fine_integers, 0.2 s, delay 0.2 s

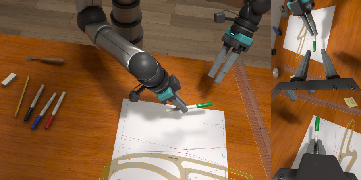R 522 -148 83, 35 45 -82, 87 -48 10, 10. L 523 -37 155, 18 -61 -78, -81 36 -46, 33. Camera 762 -512 775, -45 34 -83, 58 81 1
52158,-14825,8347,-23944,-14667,-8228,978,52347,-3734,15451,13914,-24579,9787,3256

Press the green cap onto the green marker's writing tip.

53871,-15050,2785,-25526,-12631,-6958,26,50974,829,18217,13874,-24558,9758,3256
